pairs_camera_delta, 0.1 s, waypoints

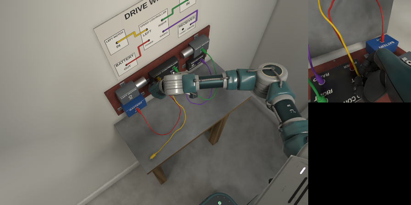R 32 -92 1066, -3 -57 82, -46 74 49, 0, tips 18 35 107, 19 53 108, 6 43 74, -10 40 66, -21 39 60. Base. Camera 1112, -12 -45 -89

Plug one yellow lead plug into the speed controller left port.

position x=-6 y=-8 z=+2 rotation rx=+0.2 ry=-0.4 rz=+0.1 thumb thumb_x=+1 thumb_y=+13 thumb_z=-7 index index_x=+2 index_y=-12 index_z=-8 middle middle_x=+0 middle_y=+0 middle_z=-5 ring ring_x=+0 ring_y=+0 ring_z=-5 little little_x=+1 little_y=+1 little_z=-4 | base forward=+0 left=+0 turn_left=+0.0
